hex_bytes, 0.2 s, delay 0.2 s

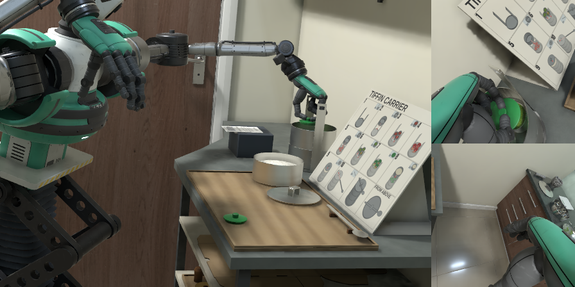R -163 223 1224, -1 100 1, 89 1 -46, 96, tips 15 -12 123, 21 106 124, 4 106 125, -13 107 122, -28 104 102. L 302 397 2021, -4 99 -12, -91 1 41, 2, tips 18 -34 106, 20 -57 108, 7 -45 62, -10 -43 56, -22 -42 51. Base. Camera 535, 2 23 97, 100 -8 0

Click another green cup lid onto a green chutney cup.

8008008008008008000008008008008008008008008008008008008008008008007F2806873800800800FFF800800800800800800800800800800800800800800800800800800
